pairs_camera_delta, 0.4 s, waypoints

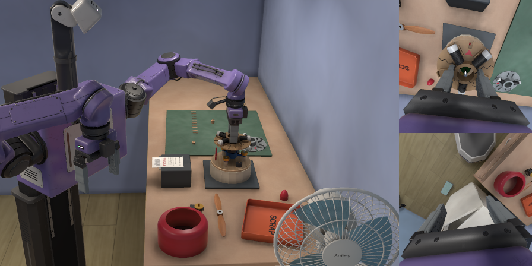R -250 111 1229, -3 89 45, 57 -36 74, 94. L 122 10 1816, -3 89 46, -4 -46 89, 50. Base. Camera 1803, 3 -89 -45

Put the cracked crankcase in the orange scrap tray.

R: position x=+0 y=+0 z=+0 | L: position x=+17 y=-22 z=-58 rotation rx=-0.3 ry=+7.2 rz=+3.7 grip=-6 | base forward=+0 left=+0 turn_left=+0.0
